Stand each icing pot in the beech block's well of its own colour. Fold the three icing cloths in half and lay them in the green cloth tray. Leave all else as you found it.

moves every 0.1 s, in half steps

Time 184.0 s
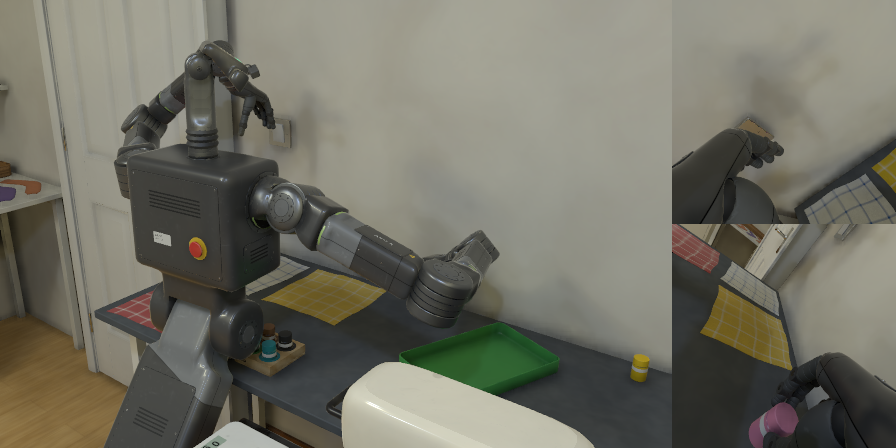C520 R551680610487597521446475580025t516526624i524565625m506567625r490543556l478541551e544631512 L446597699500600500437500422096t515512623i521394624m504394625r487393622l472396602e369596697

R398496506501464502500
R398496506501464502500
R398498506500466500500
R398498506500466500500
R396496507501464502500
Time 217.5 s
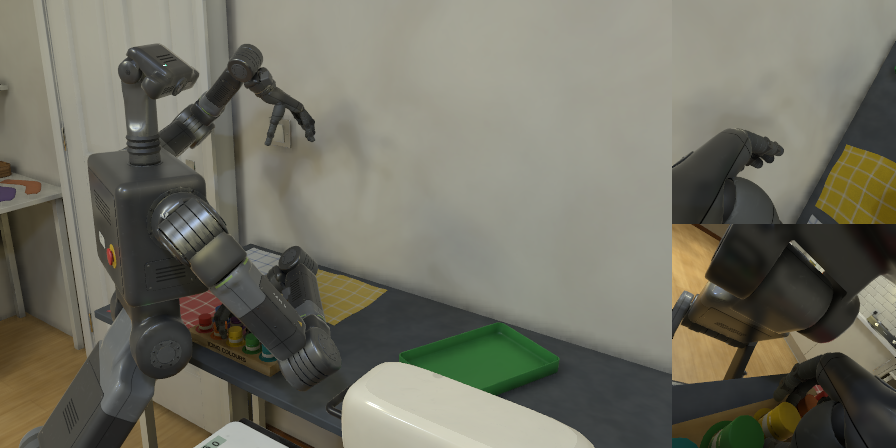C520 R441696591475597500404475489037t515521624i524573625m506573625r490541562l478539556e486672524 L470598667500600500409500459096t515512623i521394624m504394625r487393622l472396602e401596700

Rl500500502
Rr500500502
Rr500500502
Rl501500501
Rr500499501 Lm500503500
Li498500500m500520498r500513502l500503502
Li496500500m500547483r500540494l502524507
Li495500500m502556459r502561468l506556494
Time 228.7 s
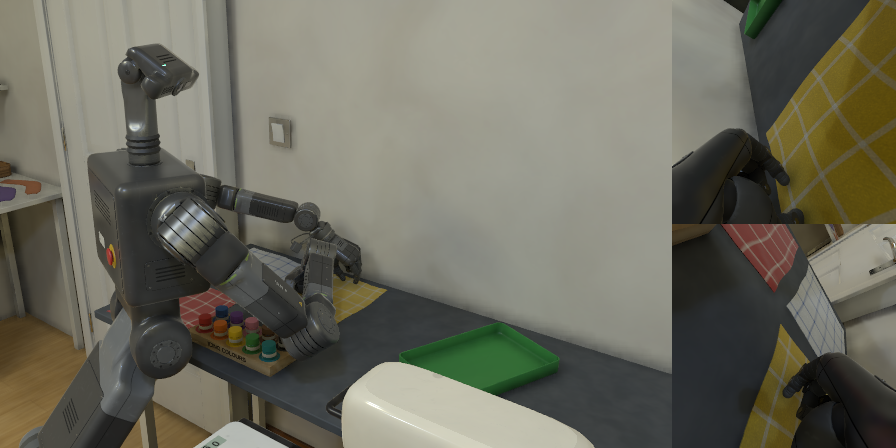C520 R479705648523594526426499568043t514505624i514583625m506543574r490540566l479539559e486669545 L509705685519594529416501554014t515474625i515433625m506457572r490460564l478461558e406640691

R503490497t502503500i501501500m500501500r500501500 L499500498t500501500i500498500m500500502r500500502l500500501
R502484499499500503500i501496500m500501500 L499498498t500502500
R503484501495500504500t500504500i500496500m500500499 L500496500t501503499i500497500
R503488503490500508500t500501500i500498500m500499500 L499494498t501503500i500498500l501500501
R505494502487500511500t500499500i500505500 L499492498t501504500i500497500
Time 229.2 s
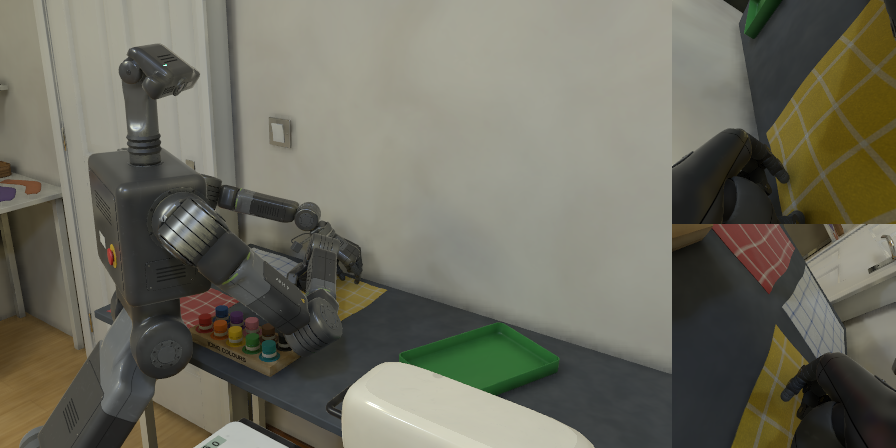C520 R480703648520596522426500568035t515510624i515577625m506544573r490541566l479539559e487667547 L510705685519594529416501554018t515477624i515430625m506457574r490460566l478461559e406640691

R505496502488500513500t500491500i500515500m500500501r500499500 L499490498t500502500
R506496504486500514500t500499500i500505500 L499488498t500503500i500497500
R504496505486500514500t500496500i500506500 L499490496
R505496502487500511500t500497500i500504500 L497492497t500504500i500496500
R505496502487500511500t500490500i500510500 L497494497t500509500i500491500
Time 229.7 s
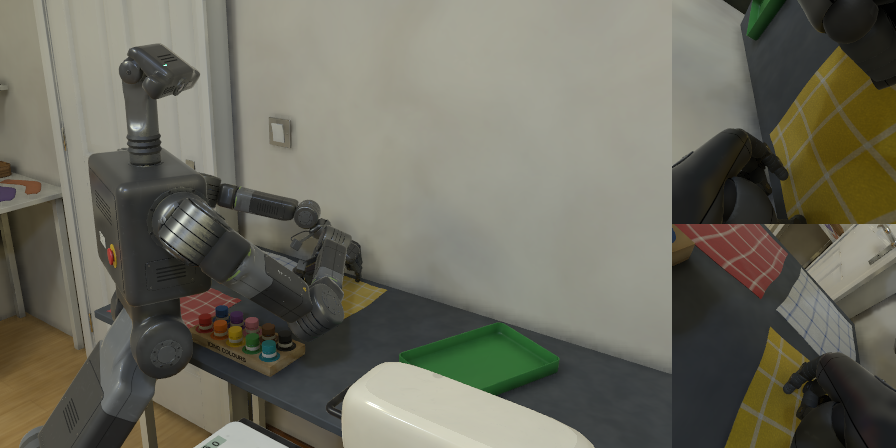C520 R481702649508599509426500568047t516504625i515590626m506544574r490540566l479539559e488662555 L509703685519594529416501554024t515481624i515426625m506457574r490460566l479461560e406639692

R505496502489500510500t499497500i500503500 L497492497t500503500i500497500
R503496503490500508500t500494500i500505500 L497494497t500507500i500494500
R503496501492500507500t500496500i500504500 L497496497t500502500i500498500
R500498500t500490499i500510499 L497496497t500508500i500492500
R501498497498500501500t500491498i500508498 Lt500511500i500488500
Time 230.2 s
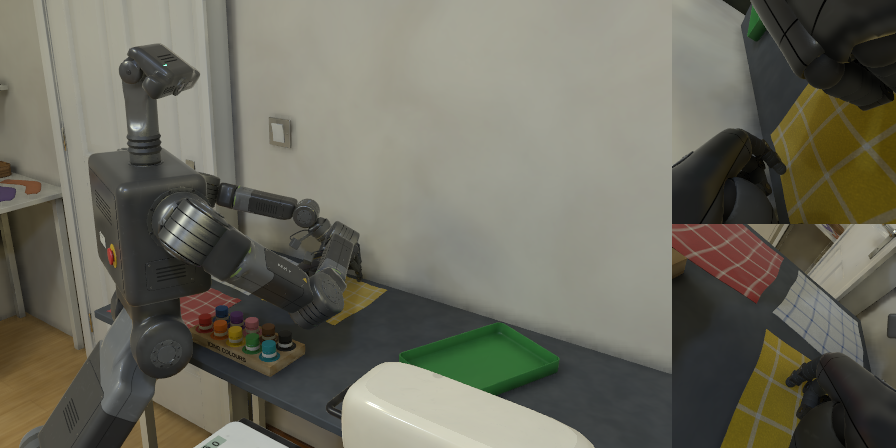C520 R482702650500600501426500568063t515494624i515600625m506544574r490540566l479539559e488659560 L509702685519594529416501554037t515489624i515417625m506457574r490460566l479461560e405639692

R501498497498500501500 Lt500516500i500484500
Lt500513500i500488500
Rt500499500
hold
hold
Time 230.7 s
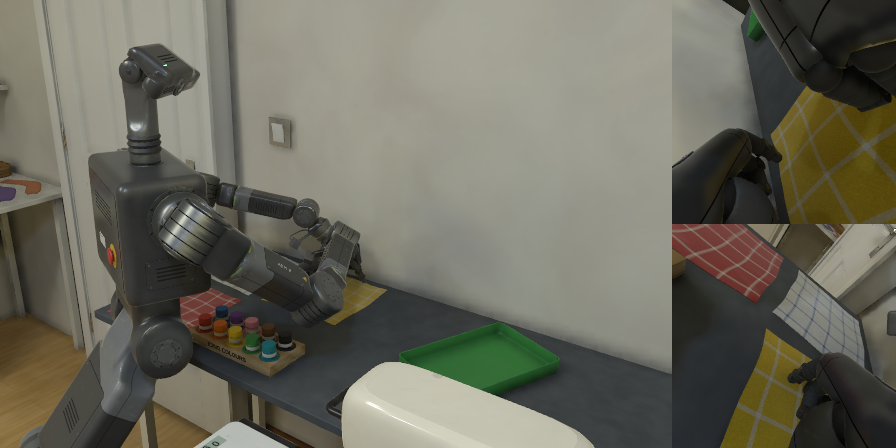C520 R482702650500600500426500568072t515487623i515604624m506544574r490540566l479539559e488659561 L509702685519594529416501554062t515506624i515401625m506457574r490460566l479461560e405639692

L499498496
Ri501501500m500500503
Ri503501500m499501518r500498510l500500502
Ri505501500m498520540r498508536l501500523
Ri505501500m498554545r497540554l498521545
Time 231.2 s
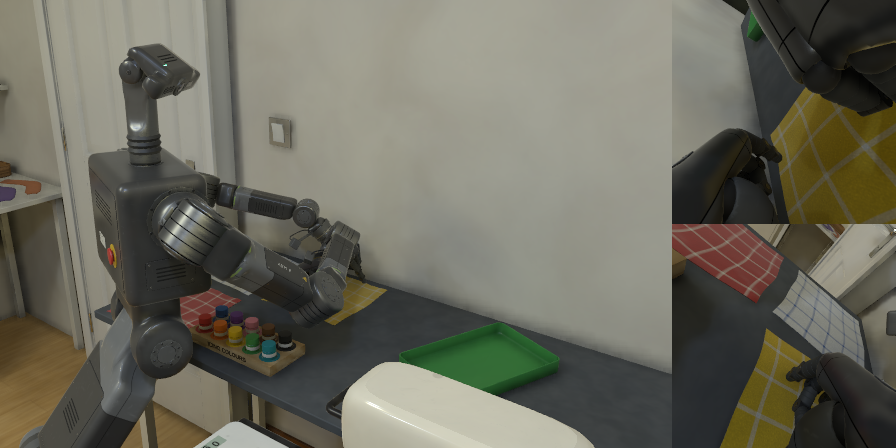C520 R482702650500600500426500568076t515488623i519605624m505552605r490540591l480537573e488659561 L509702685519594529416501554062t515506624i515401625m506457574r490460566l479461560e405639692

Rm499554531r495567542l492554543
Rm500537510r498558519l492560521
Rm500518500r501527502l496540500
Rm500510499r502510498l500516494
Rt500502501i500498501m500505500r501503499l500508496
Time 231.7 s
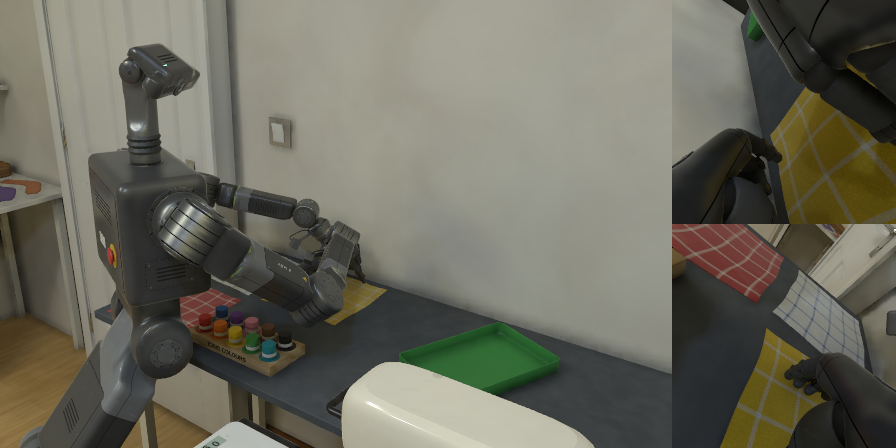C520 R482702650500600500426500568096t515488623i521606624m504605625r487604622l472599605e488659561 L509702685519594529416501554062t515506624i515401625m506457574r490460566l479461560e405639692

L499498498
R497500499i500495501m500497500r500499500l500502499 L499500498
R497504499t500503501i500498501m500499500r500496500 L499504498
R497506497t500512503i500494502m500496501r500495500l500497502 L499506496
R497504497t500504501i500500499m500496500r500497500l500498501 L499506496
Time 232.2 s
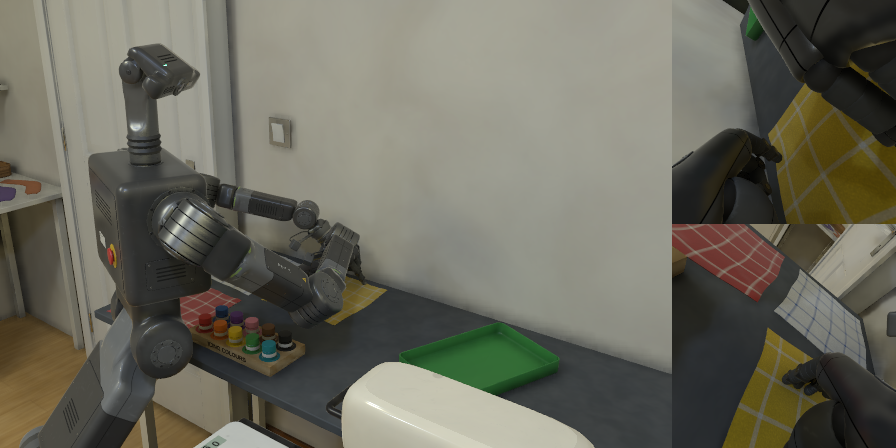C520 R482703650500600500426500568090t515496625i521598627m504602626r488601622l472600604e488659561 L509704685519594529416501554062t515506624i515401625m506457574r490460566l479461560e405640692

R497502499t500509502i500499500m500497500r500498500
Rt500519502i500494501m500495500
Rt500497499i500504498m500499500
Rt500501500i500506499m500498500
Rt500487497i500512497m500501500l500501499
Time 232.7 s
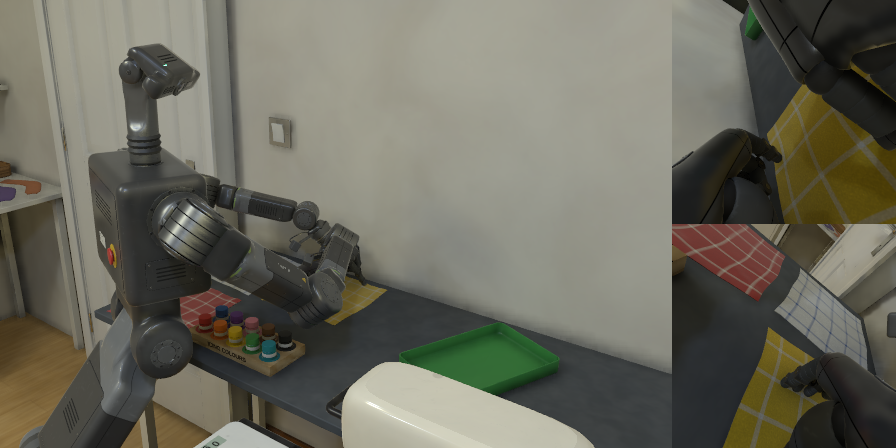C520 R481704650500600500426500568081t515501626i521597627m504598625r488600622l472600605e487659561 L509704685519594529416501554062t515506624i515401625m506457574r490460566l479461560e405640692

Rt500495499i500507498l500500501 L499498498
R499500498t500506500i500499500m500498500 L499502498
R499504498t500497500i500498500m500501500 L499506498
R499508498t500496499 L499506496
R499508496 L499506496
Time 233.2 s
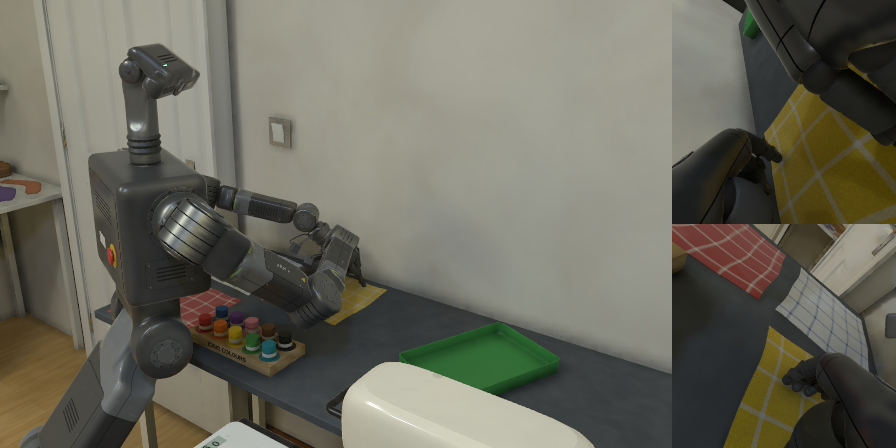C520 R481705650500600500426500568088t515495625i521598626m504598625r488600622l472598606e487659561 L509705685519594529416501554062t514506624i515401625m506457574r490460566l479461560e405640692

R499508496t500496499i500502500m499500500r500499500 L499506498
Rt500503501i500499500m500499500r500494500l500497501 L499508498
Rt500509502i500496501m500498500 L499510498
Rt500514502i500493501m500497500
Rt500512502 Lt502498501
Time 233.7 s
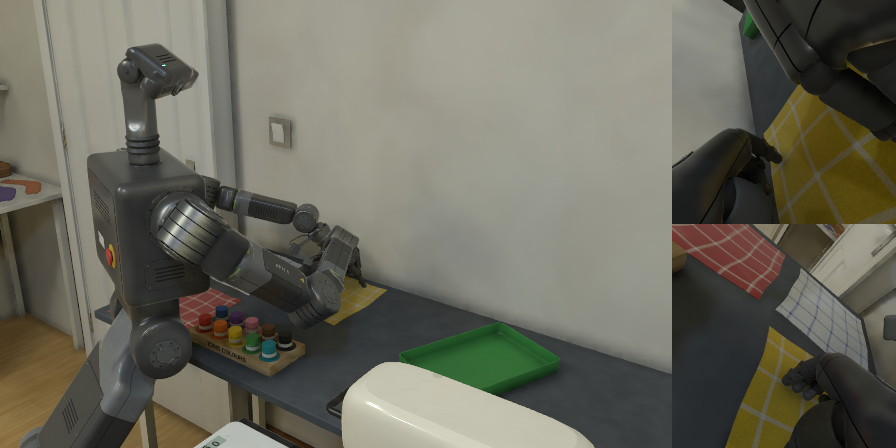C520 R481705650500600501426500568084t515498626i521597626m504597625r488594622l473592608e487660561 L509706685520594529416501554063t514507624i515402626m506457574r490460566l479461560e406641691

R501508497r500499500 Li501499500
Rt501506500i500497500l499503499 Lt503498501i501498500
Rt500503500i500499500r500499500 L498508501
Rt500501500m500499501r500499500l499502499 Lt503498500
Rt500504500i500498500m500497500r500498500l500499500 Lt502496501i501503501
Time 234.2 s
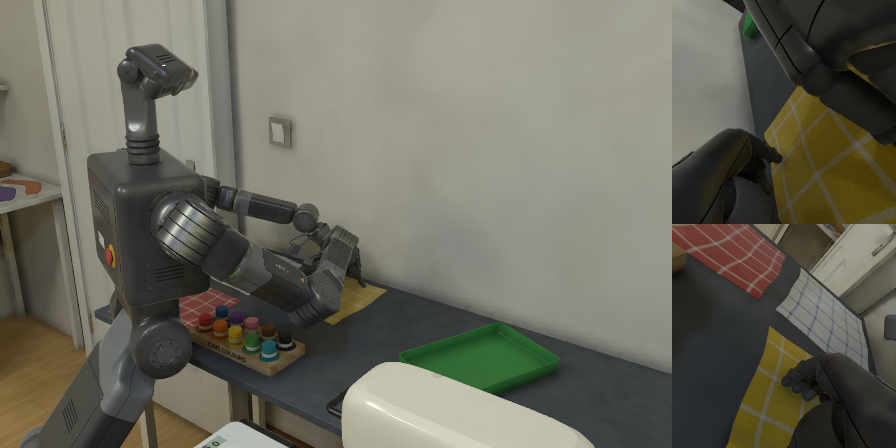C520 R481705651500600501426500568082t515498625i521596626m504596625r488593622l472593608e487660561 L509705685519594529416501554062t514506624i515401626m506457574r490460566l479461560e406641691

R501506496t501516501i500492500m500494500l500499500 Lt502484502i501515502m500500498r500500498l500500498
Rt501530500i500485501m500491500 Lt502470503i502529502m500500497r500500497
Rt502537498i500482501m500488500r500498500l499502499 Lt502461501i502538500m500500497l501500497
R499508498t502534496i500484500m500490500r500497500l499501500 Lt503465499i502533498m500500497r500500497
Rt502528494i500487498m500493499r500495500l499500500 Lm500500497r500500497l501500498
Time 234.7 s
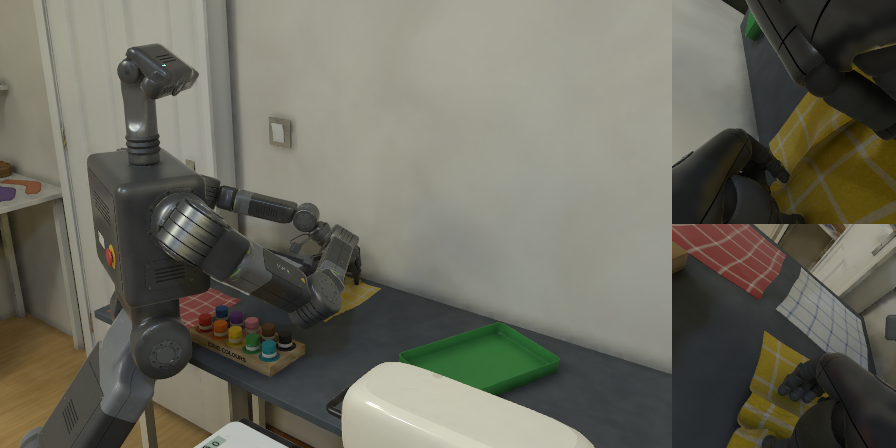C520 R482705650501600500426500568045t515523626i520583627m504584625r488590622l473589609e487659561 L509705684520594529416502554020t512478627i515429628m506457571r490460563l479461557e406641691

R499510498t503528489i500476495m500482498r500492500l500495500 L494514502t505465486i505535484m500500497l500500498
Rt502519491i500475494m500481497r500488500l500489500 L494512502t507458481i508543479m500500497r500500497l500500498
Ri500477495m500483498r500484500l500485500 Lt505468484i506535482m500500497l500500498
Rt500507498i500486497m500489499r500483500l500484500 Lt504474487i505528486m500500497r500499497l500499498
Rt500507498i500487497m500492500r500484500l500486500 Lt504473486m500500497l500499498
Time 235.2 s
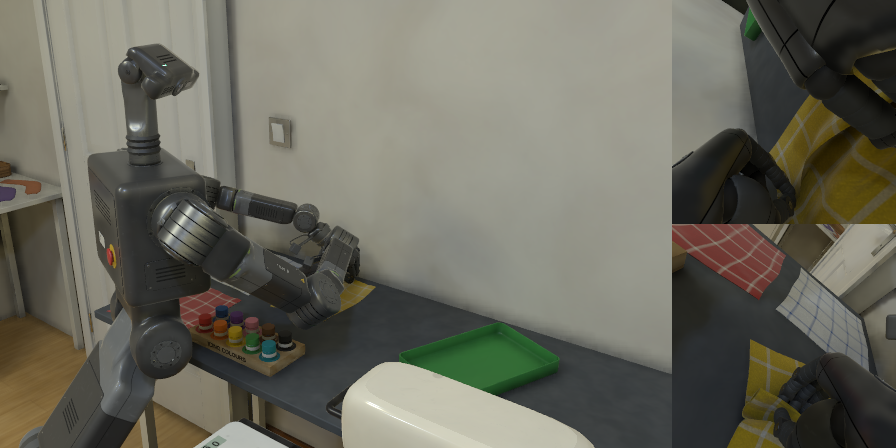C520 R481705651500600501426499568000t518549617i521563624m504561623r488569622l472570610e487660561 L509705684520594528416502554000t513457622i517450623m507457565r490460559l479460553e406641691

R501506496t500508497i500486496m500494499r500489500l500490500 Li505524486m500499498r500499498l500499498
R501508496t501510495i500484495m501493498r500492500l500493500 L496508501t506474487i505525486m500499498r500499498
Rt501511495m501493498r500495500l500495500 Ll500499499
R499498498500500500500i499483495l500496500 L499498498500500500500t502502503i499496503m500501511r500501509l500502508
Rt500512494m500493498r500497500 Lt502501503i498492503
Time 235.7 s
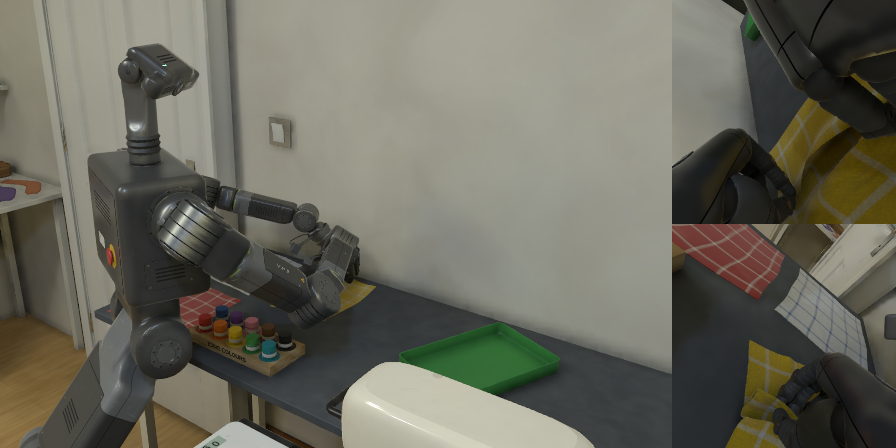C520 R481705651500600501426499568000t518548618i521562625m505558623r488558622l472560610e487660561 L509705684520594528416502554000t513459623i517449624m507457569r491460561l478461555e405641691

Rt500514494i499482494m500492498r500497500l500497500 Lt502499502
Rt501515493i499482493r500497500l500497500 Lt502495500i499494501
Rt501516492i499481493m500492497r500497499 Lt502494500
Rt501517492i499480493m500491497l500498500
Ri500480492m500491496r500498500 Lt503489496i502509497m500500499r500500499l501500499
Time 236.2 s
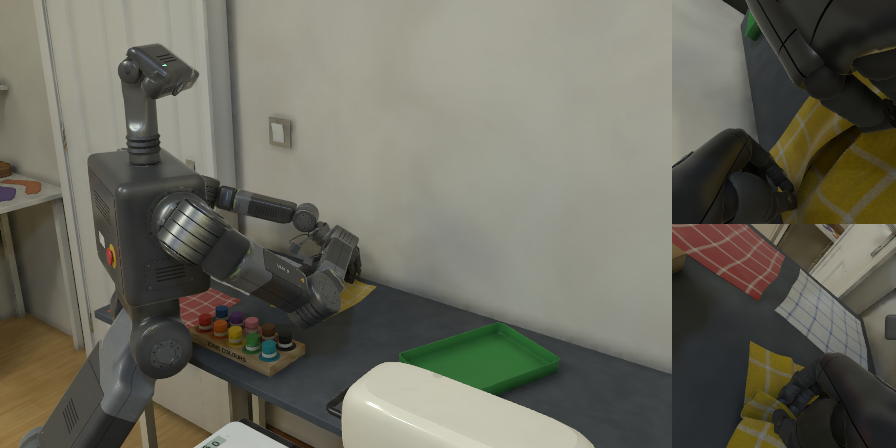C520 R481705651500600501426499568000t518548619i520561626m504556625r488554621l472556610e487660561 L509705685520594528416502554000t514457625i516444625m507457575r490460566l478461560e405641692

Rt501518491i500479492m501491496r500498500l500498500 L501502497t504475489i504524490m500500497r500500497l501500497
R501502497m501490496r500497500l501498500 Lt506464480i507535481
Lt505466481m500500497r500500497l501500497
Rt500519490i498478491 Lm500500497r500500497l501499497
Rl500499499 Lm500500497
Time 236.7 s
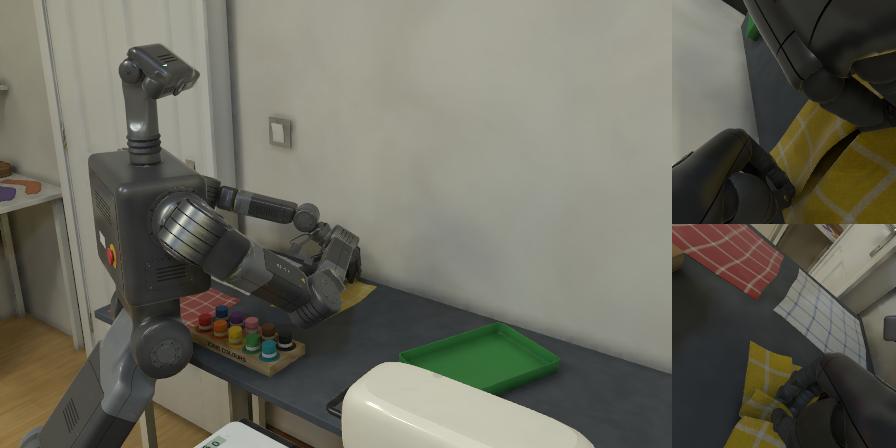C520 R481705651500600501426499568000t519548619i523561626m504555625r488552622l473554610e487660561 L509705684521594528416502554000t509452623i517448625m507456571r491460561l479461555e406641691

Rr500499500 Lm500500497r500500497l500500498
Rm501490495l500499500 Lt510469483l500500498
L497494499499500503500t510481491i503515491m500501499r499500500l500500499
L497484497497500503500t507499499i499498501m500502503r499500503l500500502
L497474497496500506500t506517504i497481506m500501504r500500504l500500505
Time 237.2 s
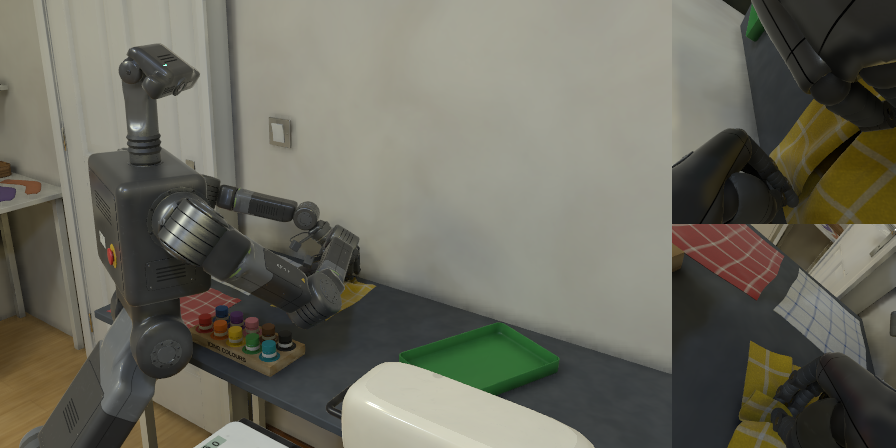C520 R481705651500600501426499568000t520548619i523561626m504555625r488551622l473553609e487660561 L509704684519595527416501554000t508448621i519460620m506456570r490460561l479461555e405640692

L495468498493500509500t506513504i497485506m500501504r500501503
L494468500489500510500t506518504i497481505r500500502l500500504
L492474501485502512500t507513504i498486505m500500502r500500502l500500502
L489482500483502512500t506516503i498483504
L489488500483502512500t504505501i499494501r500500502
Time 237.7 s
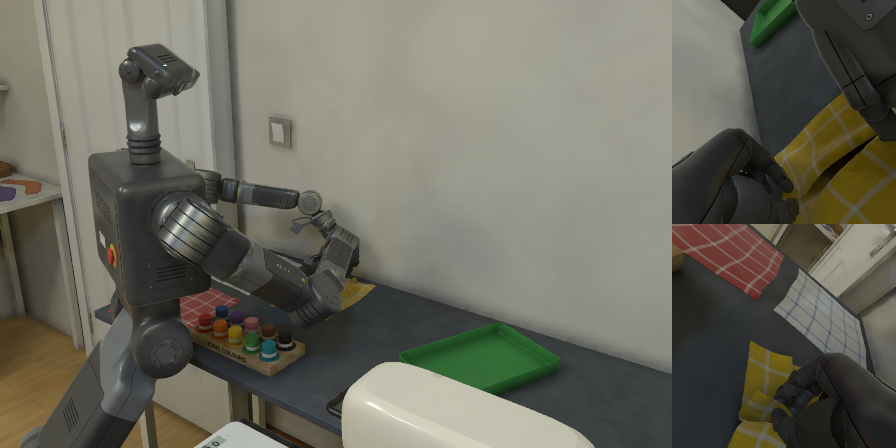C520 R481705651500600501426499568000t520548619i523561626m504555625r488551622l473553609e487660561 L506698684509599515416499555002t514466624i516441626m506456574r490460565l479461559e407637693

L489490500483502512500t502507500i499493500r500499501
L491490499482502510500t501501500i499499500
L493490498486500509500t500506500i499494500
L493492498489500506500t500502500i500498500
L496494499493500505500t500507500i500493500
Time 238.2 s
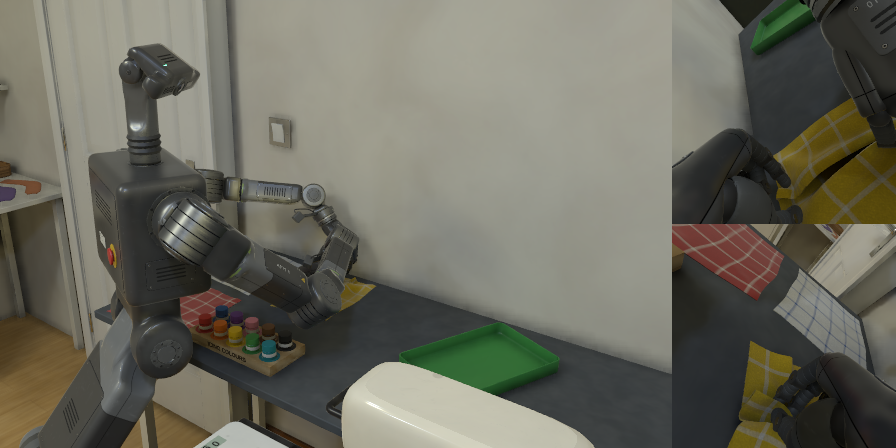C520 R481705651500600501426499568000t520548619i523561626m504555625r488551622l473553609e487660561 L504696684501600501417500555010t515471624i515436625m506456574r490460566l479461559e409637692

L496498499t501510500i500490500
L497496499499500503500t500509500
hold
hold
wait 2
Lt500503501i500496501m500500503r500500501
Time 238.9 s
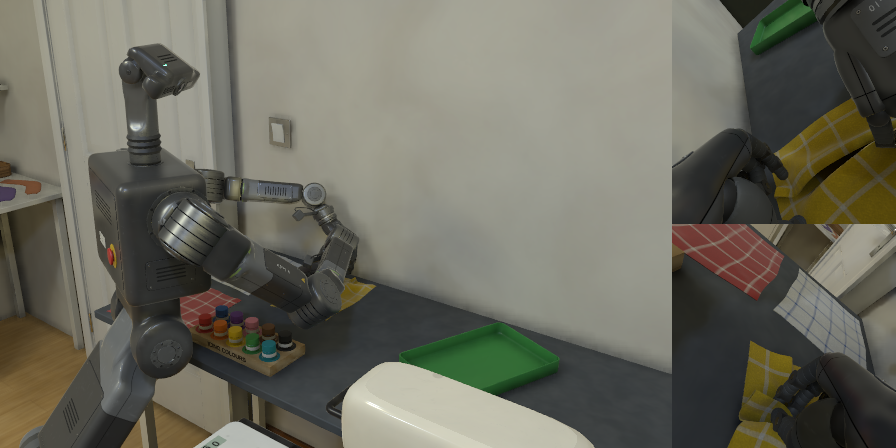C520 R481705651500600501426499568000t520548619i523561626m504555625r488551622l473553609e487660561 L503696684499600500417499555025t515481624i515426625m506456574r490460566l479461559e409637692

Lt500512502i501486502m499496520r500504509l501501503
Lt500522501i501477500m497475542r498491538l501501523
Lt500525498i505478498m498451545r496459554l497480545
Lt500520497i505482497m499443529r497440544l491446542
Lm501465509r499450519l492437519
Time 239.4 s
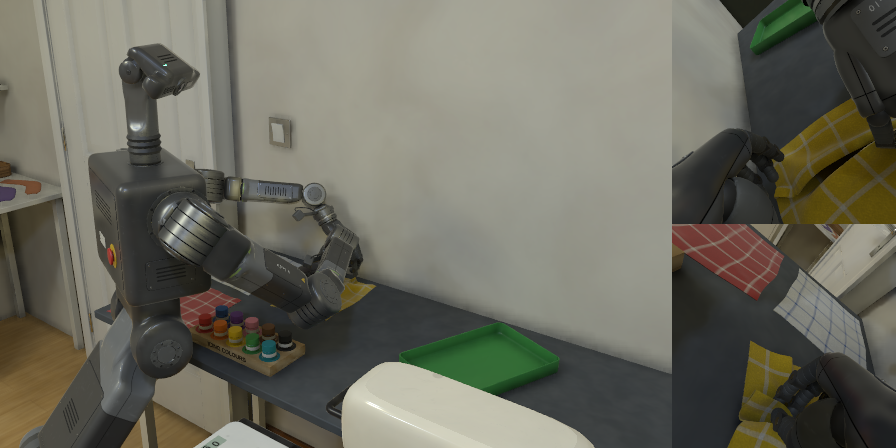C520 R481705651500600501426499568000t520548619i523561626m504555625r488551622l473553609e487660561 L503696684500600500417499555086t515507624i519399625m504413625r487427621l476442605e409637692

Lm500482500r501473502l494454498
Lm500493500r501485498l501483494
Lm500495500r500490498l501496498
Lt500498501i500502501m500503500r500498498l501499499
L499500498t500493501i500508501m500510499r500508499l500503502
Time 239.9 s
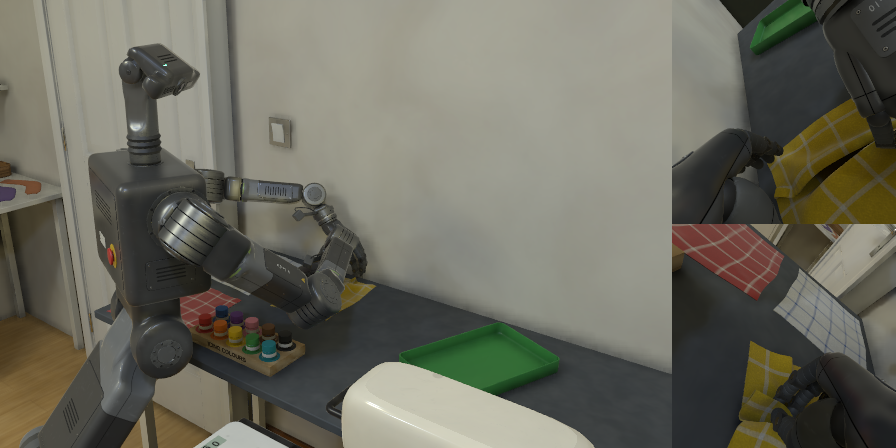C520 R481705651500600501426499568000t520548619i523561626m504555625r488551622l473553609e487660561 L503696684500600500417499555096t515512623i521394624m504395626r488395622l472398603e409637692

L497502499t500489501i500511501m500511500r500511500l500506504
L497502499t500486501i500512500m500512500r500512500
L497500499i500512500m500512500r500512500l501507503
L497502499i500512500m500512500r500512500l501507503
L497502499t500497498i500506500m500505500r500505500l500509502
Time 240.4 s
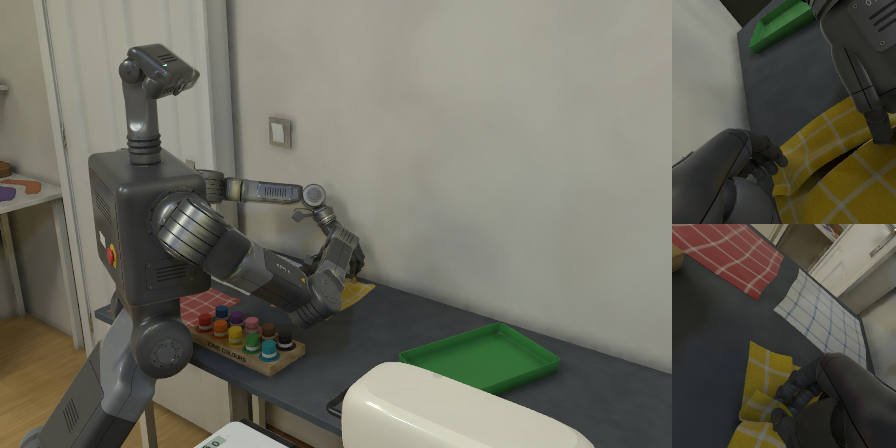C520 R481705651500600501426499568000t520548619i523561626m504555625r488551622l473553609e487660561 L503697685500600500417499555067t515496625i521413625m504414625r488414621l473407608e409637692

L498502501t500492499i500505500m500505500r500505500l500509501
Lt500498500i500502500m500501500r500503500l500507500
L497502499t501488500i500509500m500506500
Lt500497500i500502500m500502500
L497502499t501491500i500504500m500503500
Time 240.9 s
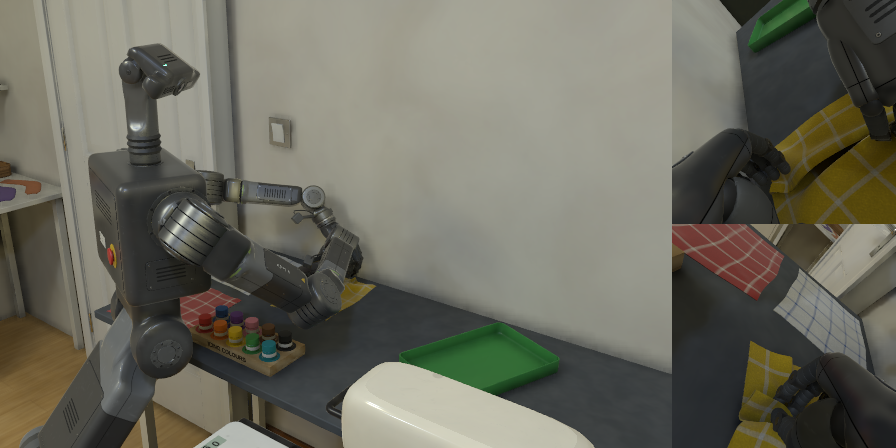C520 R481705651500600501426499568000t520548619i523561626m504555625r488551622l473553609e487660561 L503698685499600500417499555050t515486625i521422625m504420625r488419622l473417609e409638692

L497502499t500501500i500498500m500499500
L497502499
L498502501
L497506499
L499510496
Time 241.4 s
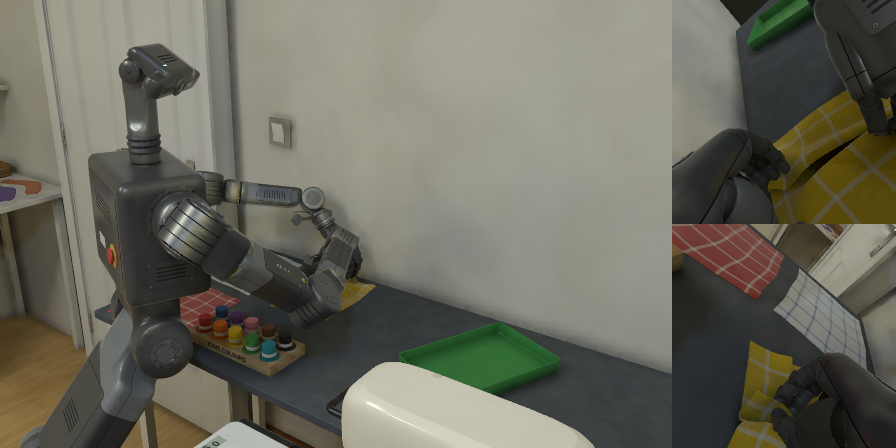C520 R481705651500600501426499568000t520548619i523561626m504555625r488551622l473553609e487660561 L502700686500600500417500555052t515487624i521420625m504420625r488419622l473417609e409638691

L499514496
L499516498
L501514497
L501510497
hold
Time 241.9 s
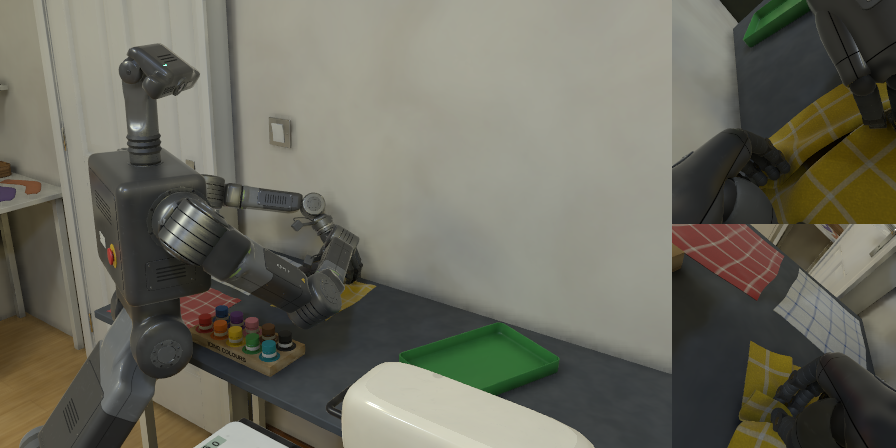C520 R481705651500600501426499568000t520548619i523561626m504555625r488551622l473553609e487660561 L502704685499600500417499555052t515487624i521420625m504420625r488419622l473417609e409640690

hold
hold
L499500498
L499502498
L499506498
L499506498
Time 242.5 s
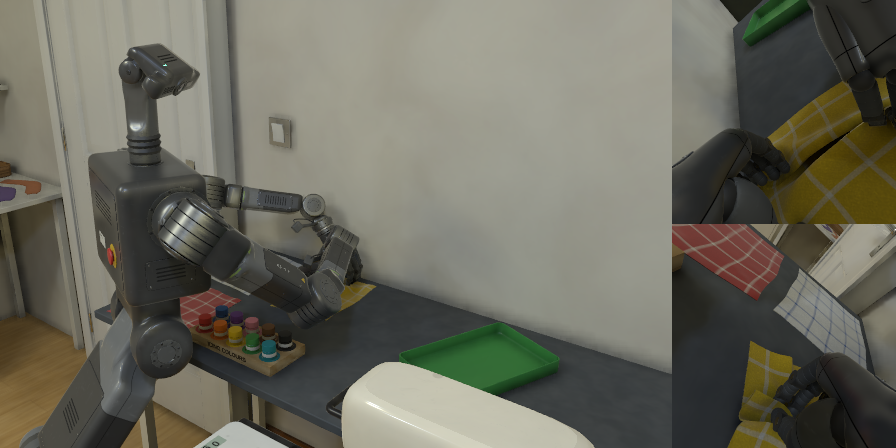C520 R481705651500600501426499568000t520548619i523561626m504555625r488551622l473553609e487660561 L503705685500600500417500555052t515487624i521420625m504420625r488419622l473417609e410641690

L497508499
L497510499
Li501499500m499499501
hold
Lr499500500
Li500498500m499498501
L497508499t499499500
hold
Lt500495500i500504500m500504501r500505500l500506500
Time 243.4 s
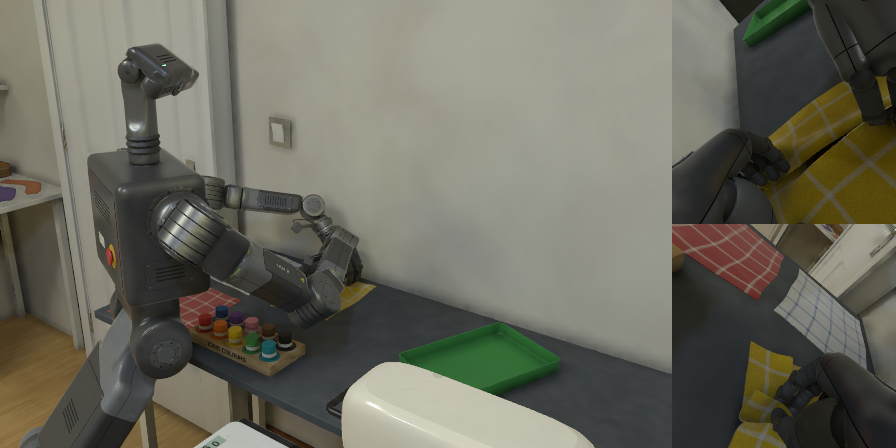C520 R481705651500600501426499568000t520548619i523561626m504555625r488551622l473553609e487660561 L503705685500600500417500556052t515487624i521420625m504421625r487419621l473417609e410641690

Li500505500
Lr500505500l500506500
L496510499501500502500t500495500i500505500m500505500r500505500l500506500
Li500505500m500505500r500505500l500506500
Lt500495500i500505500m500501500r500505500l500506500
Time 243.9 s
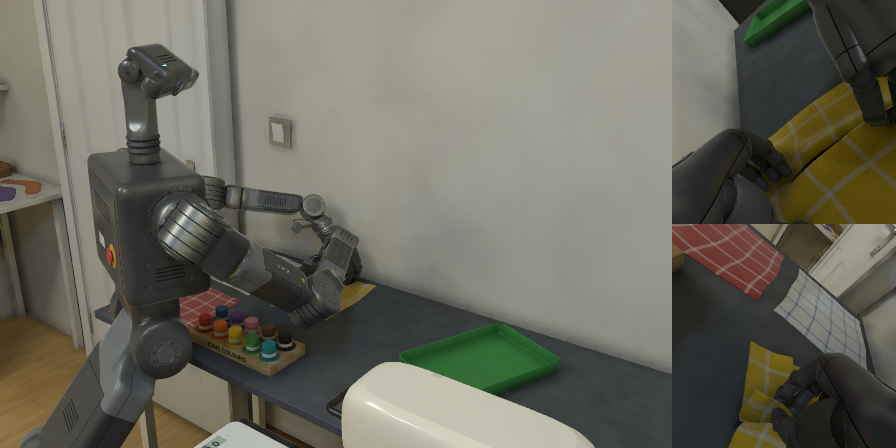C520 R481705651500600501426499568000t520548619i523561626m504555625r488551622l473553609e487660561 L503705685501600500417501556045t515485625i521427625m504423625r487428621l472428609e410641690

Lt500494500i500505500r500505500l500505500
Li500505500r500505500l500505500
L496508499t500493500i500506500r500505500l500505500
Lt500492499i500504499m500502500r500499500l500497500
Lt501479495i499512497m500506499r500499500l500497500
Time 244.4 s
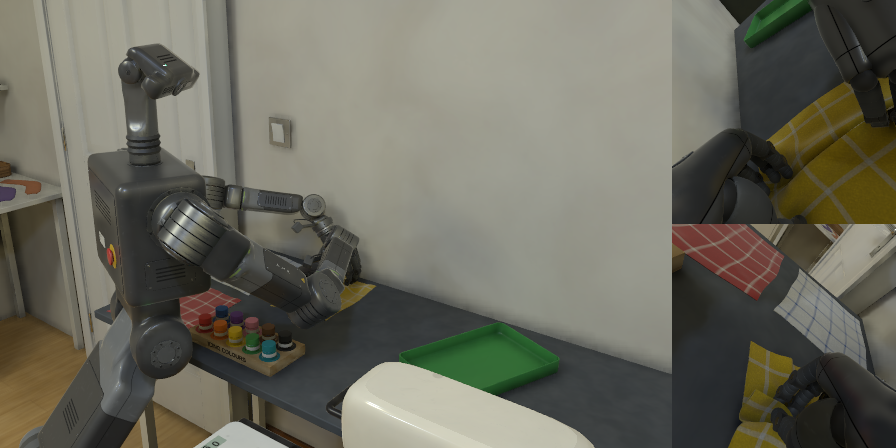C520 R481705651500600501426499568000t520549619i523561626m504555625r488551622l473553609e487660561 L503705685501600500417501556039t515479625i521428626m504423625r487433621l472432609e410641690

L494510500t503468490i499519495m500510498r501500500l500498500
Lt503468488i499521494m500512497r500502500
Lt502479491i500516495m500511498r500504500l500503500
L494508500t501487495i500511497m500510499r500505500l500505500
L494508500i500512497m500509499
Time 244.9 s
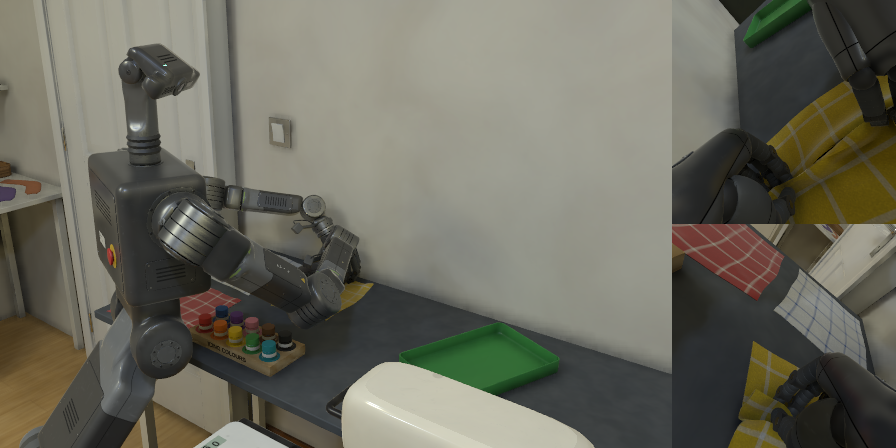C520 R481705651500600501426499568000t520548619i523561626m504555625r488551622l473553609e487660561 L503705685501600500417501556003t517454618i521441623m504432624r488437621l472434609e410641689

L494510500t501486494i499514496m500509499r500503500l500504500
Lt501485493i499515495m500510498r500504500l500504500
Lt502484492i499516494m500506499r500504500l500504500
Ri496478491 Lt502483492i499517494m500504499r500504500l501504500
Lt502482491i499518493m500504499r500503500l501503500
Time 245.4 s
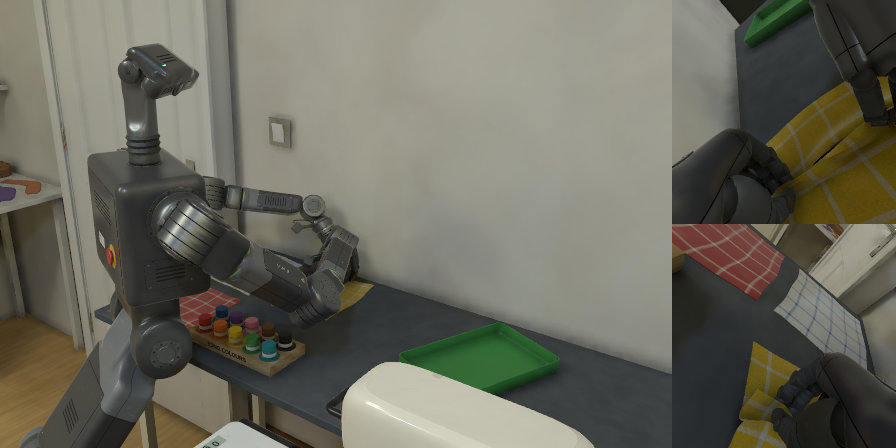C520 R481705651500600501426499568000t518549619i520561626m504555625r488551622l473553609e487660561 L503705685501600499417501556000t516454619i520441624m504442623r488442621l472440609e410641689

L494510502l500503500
Ri501477491 Lt503481490i501519493m500504499r500502500l500502500
Rt502519490 L497510503r500502500
L496510501t503481490i500520493m501504499l500501500
Lt502480490m501505498r500502500l500502500
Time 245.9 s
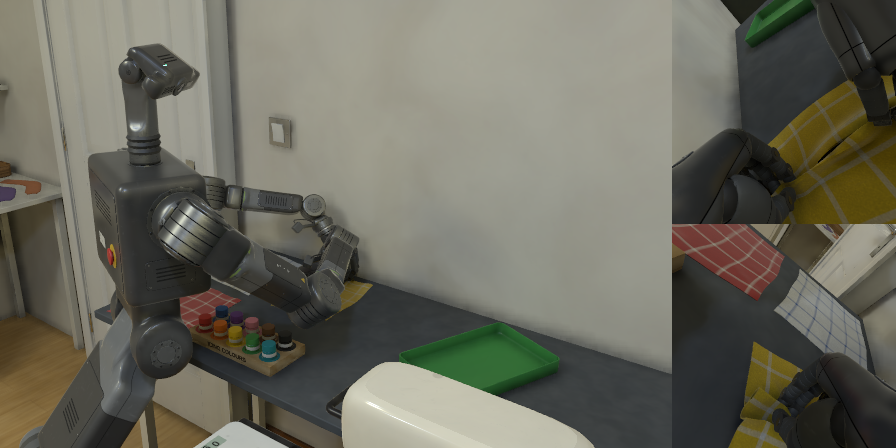C520 R481705651500600501426499568000t518549619i518562626m504554625r488551622l473553609e487660561 L503705685501600499417501555000t516454620i522443625m504443623r488445622l472443609e410641689

Rr500499500l500499500 Li496519492
Li498520492m500505499r500502500l500502500
L496510501t504479489
Li502521491
Lt505478489i501522491m500506498r500501500l500501500
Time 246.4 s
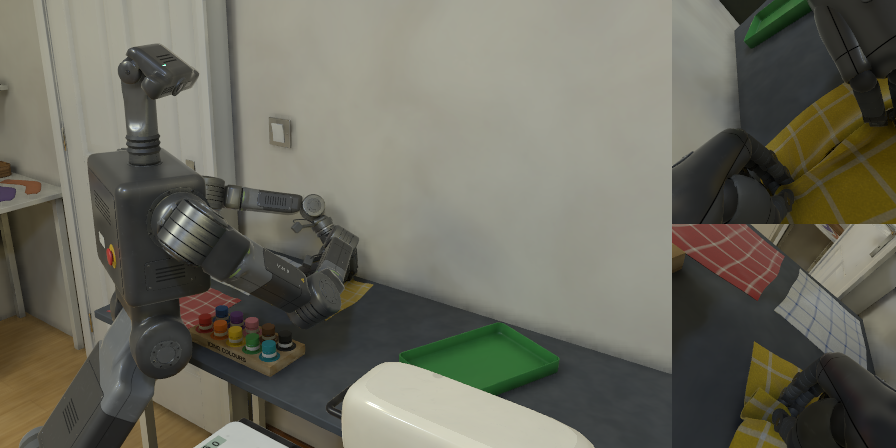C520 R481705651500600501426499568000t518549619i518562626m504554625r487551622l473552609e487660561 L503705685501600500417501556000t514454620i519443626m504443624r488447622l472445609e410641690

Lt505477488r500501500
Ri501476491 Lm501507497r500502500l500502500
Lm501507497
Rt502520490
Rt502520489
Rm501491496r500499500 Lt504477488
R499500498t502520489 L493510498
R499496498 L493504498
